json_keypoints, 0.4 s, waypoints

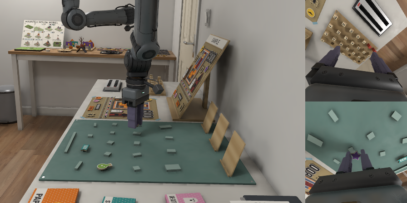R 78 -343 855, 0 0 -100, -85 -52 0, 29. L 430 259 993, 0 0 -100, 0 100 0, 94. Base. Camera -387 -1173 1214, 52 81 -29, 85 -53 4
{"right": {"points": [78.0, -343.0, 974.9, 98.6, -330.0, 854.8, 56.6, -355.8, 855.0]}, "left": {"points": [430.2, 259.1, 1112.6, 430.2, 316.2, 992.7, 430.2, 202.2, 992.6]}, "base": [0.0, 0.0, 0.000]}

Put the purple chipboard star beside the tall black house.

{"right": {"points": [133.2, -250.9, 972.5, 145.2, -232.5, 852.4, 120.8, -269.8, 852.5]}, "left": {"points": [430.1, 259.4, 1112.6, 430.1, 316.4, 992.6, 430.1, 202.4, 992.6]}, "base": [0.0, -0.2, 0.000]}
